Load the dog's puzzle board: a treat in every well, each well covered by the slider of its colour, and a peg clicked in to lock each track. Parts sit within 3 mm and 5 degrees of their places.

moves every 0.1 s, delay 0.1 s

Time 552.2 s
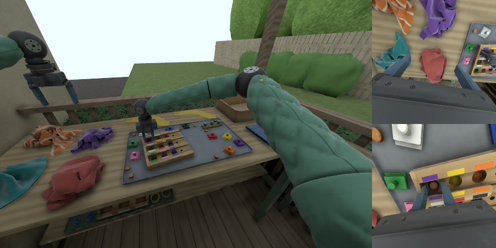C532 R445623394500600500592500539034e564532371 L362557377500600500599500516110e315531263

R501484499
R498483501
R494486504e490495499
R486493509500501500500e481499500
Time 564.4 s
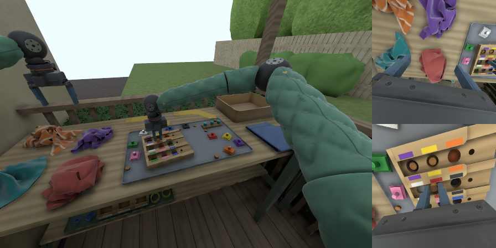C532 R461615389500600499592500539020e581525368 L362557377500600500599500516110e315531263

R517504531e506509501
R512507521e503507501
R507508512e499508502
R503505505e498506502
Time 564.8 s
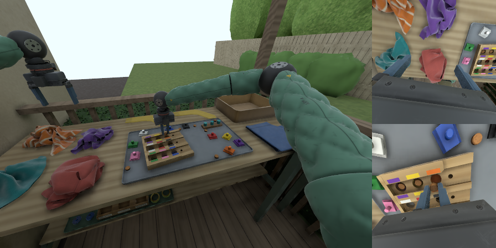C532 R468616403500600500592500539020e585528368 L362557377500600500599500516110e314531263

hold
hold
L501500499
hold
hold
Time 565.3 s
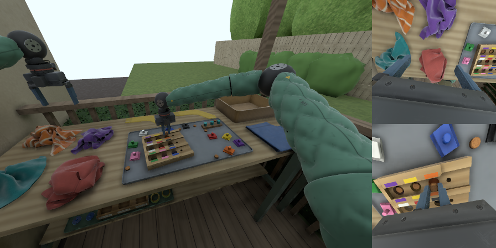C532 R469618405500600500592500539020e585529368 L362557377500600500599500516110e314531263

R501507499
R501514499
R501515499
R501511499
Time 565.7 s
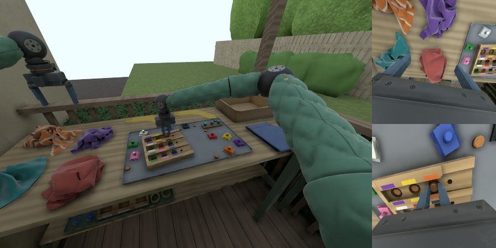C532 R469621405500600500592500539020e585531369 L362557377500600500599500516110e314531263

R501507499
R501504499
hold
R501501500500500501506
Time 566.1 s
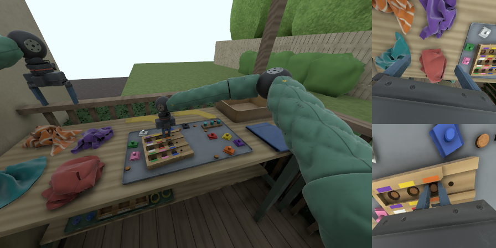C532 R469624405500600500592500539020e585532369 L362557377500600500599500516110e314531263

hold
hold
hold
R501501499
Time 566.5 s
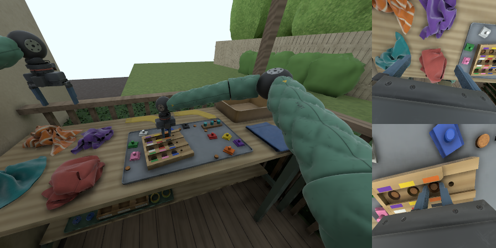C532 R469624405500600500592500539026e585533369 L362557377500600500599500516110e314531263

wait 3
R502491500
R504482502500500500508
R510481506500501500500
R517485512e508494497
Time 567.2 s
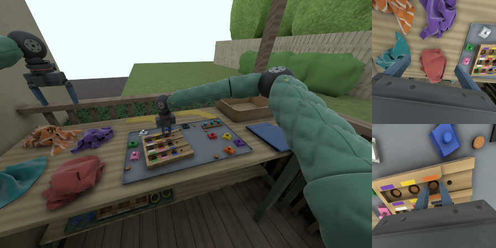C532 R469621405500600500592500539026e586531368 L362557377500600500599500516110e315531263

R525492519500501500500e513497496
R532497525500502500500e518503496
R539501531500502500500e522508496
R543501534501502500500e521507496
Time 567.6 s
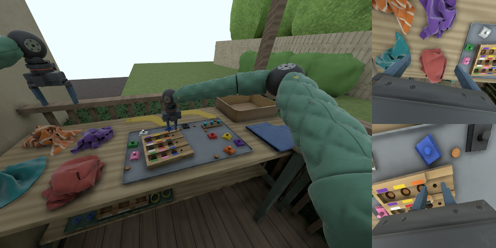C532 R480615413500600500593500537034e593529366 L362557377500600500599500516110e315531263

R544501534501502500500e519507496
R543500534500502500500e517508496
R543500535500503500500e514508497
R540501531
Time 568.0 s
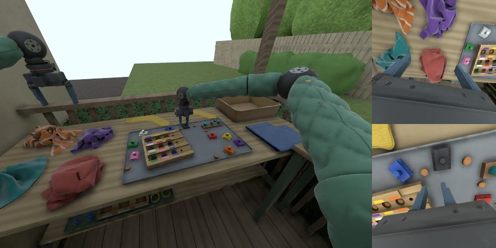C532 R498616429500600500594500534034e603532364 L362557377500600500599500516110e314531263

R536502527500502500500
R528504521
R519507515501501500500
R511508508
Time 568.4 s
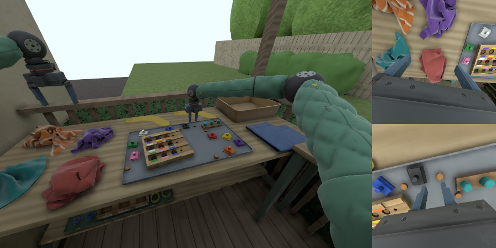C532 R513617441499600499595501532034e609535362 L361557377500600500599500516110e314531263

R506505503
hold
hold
hold
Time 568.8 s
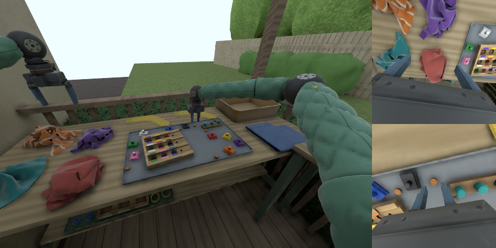C532 R516619444500600500595500531034e610536362 L361557376500600500599500516110e314531263

hold
hold
R500501499
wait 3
R500505499500502500500
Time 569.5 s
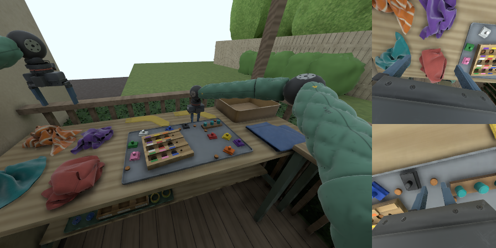C532 R516619444500600500595500531034e609536362 L361557376500600500599500516110e314531263

R500510499500504500500
R500515499500506500500
R500518499500506500500e491506505
R501515499500504500500e493506504
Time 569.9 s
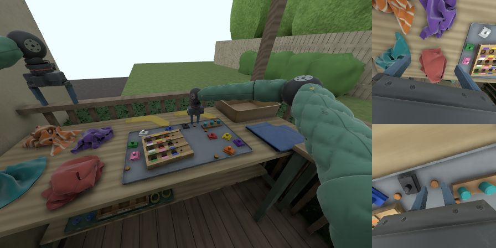C532 R515624444500600500597500525034e609538363 L361557377500600500599500516110e314531263

R501509499e495505503
R501505499e497506502
R501502499e496503502
Re496502502
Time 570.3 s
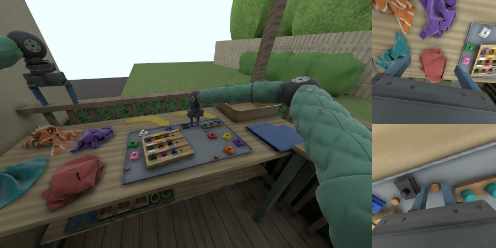C532 R515627443500600500597500522034e608539363 L361557376500600500599500516110e314531263

R501500499
R501501499500500500486
hold
hold
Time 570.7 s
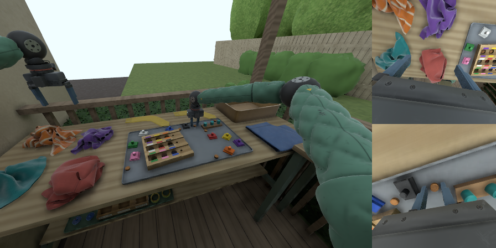C532 R516628443500600500597500522023e608539363 L361557376500600500599500516110e314531263

hold
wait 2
R500491498
R499481497
R494472492500499500500
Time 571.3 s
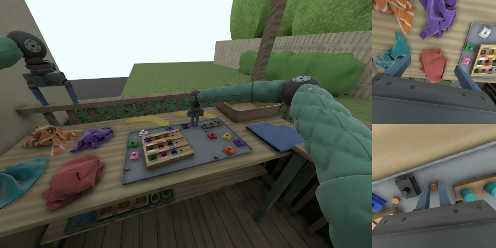C532 R515625443500600500597500522020e608539363 L361557376500600500599500516110e314531263

R488471486
R481479479500498500500
R475492473500498500500
R469499467500498500500e486494504
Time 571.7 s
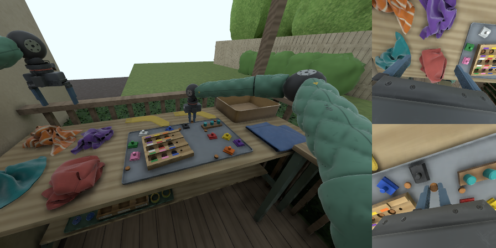C532 R508615436500600500597500524020e608533362 L361557376500600500599500516110e314531263

R465500463500497500500e484493504
R463500461500497500500e482495505
R464501461499497500500e481497506
R465500462499497501500e480496506
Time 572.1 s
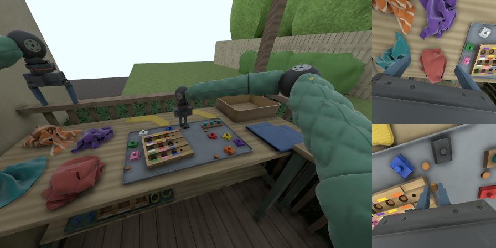C532 R493614420500600500596499528020e602530363 L361557377500600500599500516110e314531263

R464500461500497501500
R464500461500497500500
R463500461500497500500
R463501461500497500500e471496506
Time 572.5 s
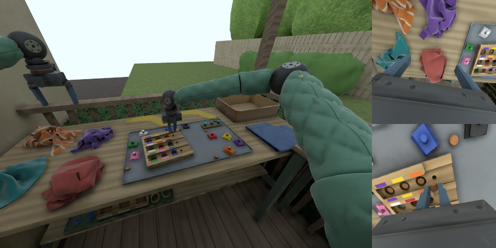C532 R476615404500600500594500533020e594527366 L362557377500600500599500516110e314531263

R465501461499497500500e470495505
R465500462499497501500
R467500464500498501500
R473502470500498500500
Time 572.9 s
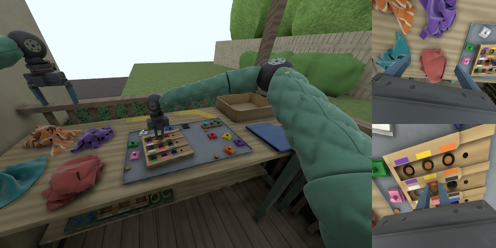C532 R461615387500600500593500537020e582525368 L362557377500600500599500516110e315531263

R477504475500498500500
R485507484
R492508490e489503502
Re493501501
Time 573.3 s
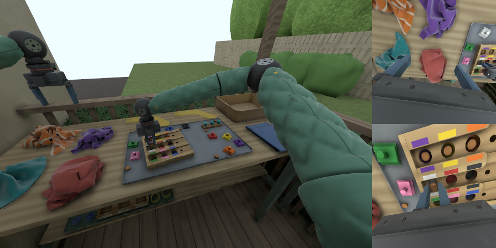C532 R452617378500600500592500539020e573525369 L362557377500600500599500516110e315531264

hold
R501500499
hold
R501500499500499500500
hold
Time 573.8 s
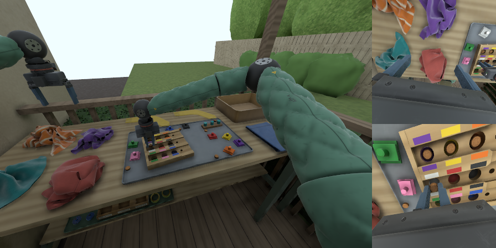C532 R451618377500600500592500539020e571525369 L362557377500600500599500516110e315531264

hold
hold
R502507499
R502514499
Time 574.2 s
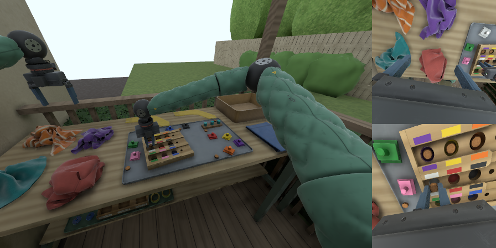C532 R451618377500600500592500539020e571525369 L362557377500600500599500516110e315531264

R502515500
R501512500
R501507499
hold
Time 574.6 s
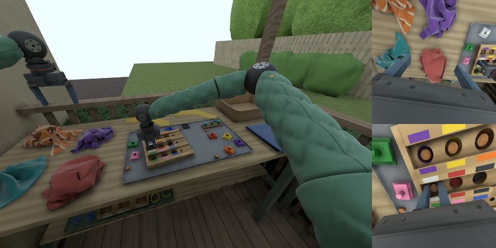C532 R451623377500600500592500539020e571528370 L362557377500600500599500516110e315531263

hold
R501500499500500501505
hold
hold
hold
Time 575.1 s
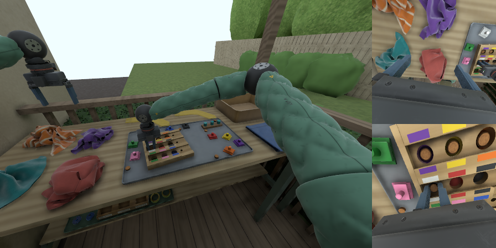C532 R452624377500600500592500539020e571529370 L362557377500600500599500516110e315531264

hold
hold
hold
hold
R501492500500501500500
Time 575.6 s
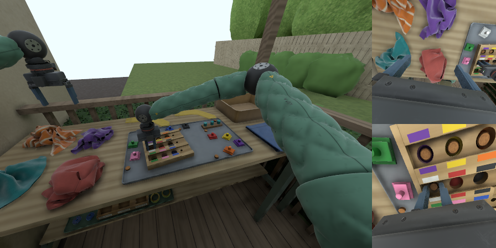C532 R451624377500600500592501539025e571529370 L362557377500600500599500516110e315531264

R503484502500501500508
R506481507500503500500
R511484513500505500500e507492497
R516492521500508500500
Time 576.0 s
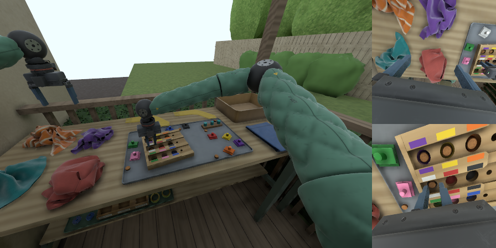C532 R453617380500600500593500536033e573526369 L362557377500600500599500516110e315531264

R521498529500511500500
R526500536500513500500
R528500540500514500500
R530500542501516500500e515502498
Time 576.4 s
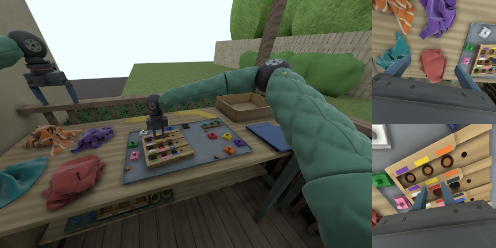C532 R461616391500600500598500522033e580525368 L362557377500600500599500516110e315531264

R530501542501516500500
R530500541500515500500
R530500541500515500500
R530500541501515500500
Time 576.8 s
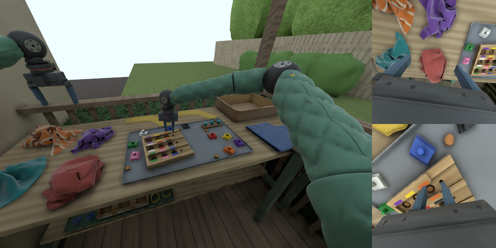C532 R475616412500600499600500496033e588527367 L362557377500600500599500516110e314531263

R528501539501515500500e503505501
R523503531500512500500
R518505524500509500500
R513507516500506500500
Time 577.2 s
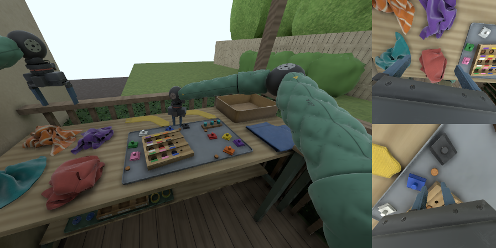C532 R486617428500600499597500476033e592529366 L362557377500600500599500516110e314531263

R508507509501504500500
R504505504
hold
hold
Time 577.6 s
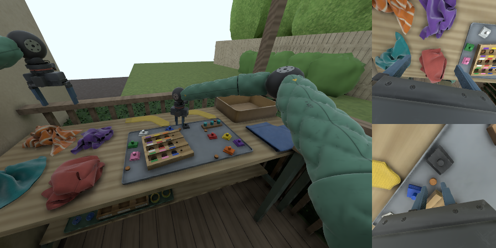C532 R489619432500600500596500471033e592531367 L362557376500600500599500516110e314531263

R500500499500500500500
hold
R501500499
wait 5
R501505499
